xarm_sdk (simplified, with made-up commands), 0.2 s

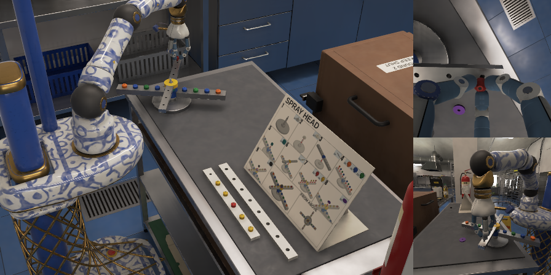R 523 392 137, -6 -3 -100, 88 47 -7, 11, tips 0 -16 145, 10 6 146, -11 6 146. Base. Camera -191 -1420 1206, 34 72 -61, 91 -43 0
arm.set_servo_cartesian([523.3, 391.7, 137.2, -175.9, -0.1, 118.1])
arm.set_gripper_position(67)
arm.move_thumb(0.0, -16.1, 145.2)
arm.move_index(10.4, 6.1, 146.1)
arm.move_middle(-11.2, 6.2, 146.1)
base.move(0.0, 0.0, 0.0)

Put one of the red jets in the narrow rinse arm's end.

arm.set_servo_cartesian([523.4, 391.9, 130.9, -176.0, -0.2, 118.1])
arm.set_gripper_position(0)
arm.move_thumb(0.0, -11.5, 143.3)
arm.move_index(3.6, 1.6, 142.7)
arm.move_middle(-4.2, 3.7, 143.0)
